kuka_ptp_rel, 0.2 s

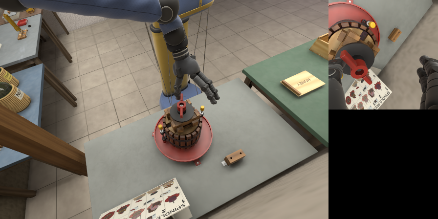R joints 105 64 -116 133 -61 -28 124, 663 -324 1105, 47 5 -88, 77 47 44, 152, tips 0 -93 176, 15 90 178, -15 91 178. Torso joints 878. Base. Camera 993 -583 1631, -54 18 -82, 47 87 -11

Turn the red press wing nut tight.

PTP_REL {A1 -0.19, A2 -4.07, A3 0.38, A4 -2.08, A5 -0.11, A6 0.45, A7 2.38}
SET_thumb({thumb_x 0.0, thumb_y -0.9, thumb_z 0.1})
SET_torso({t1 -2.2})
SET_base({forward 0.0, left -0.1, turn_left -0.05})
